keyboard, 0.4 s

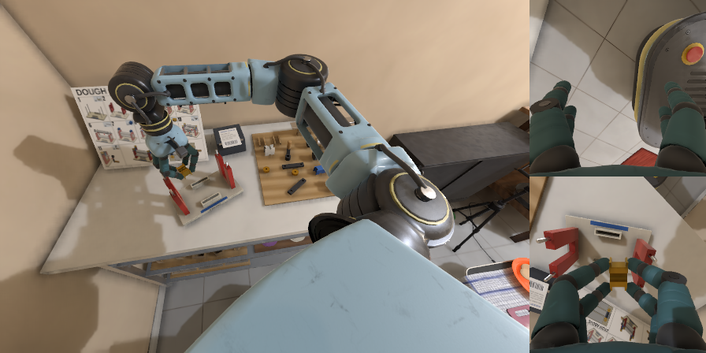R -228 371 324, 2 100 0, -68 1 -73, 18, tips 19 -16 131, 19 18 131, -19 18 130, -19 -16 131. L -236 981 -250, 0 100 0, 72 0 70, 112, tips 19 66 131, 19 -66 131, -19 -66 131, -19 66 131. Base. Head -44 52. Camera 1354, 0 78 62, 100 0 0

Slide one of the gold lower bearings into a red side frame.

R> a33 f30 s12 e6 x15
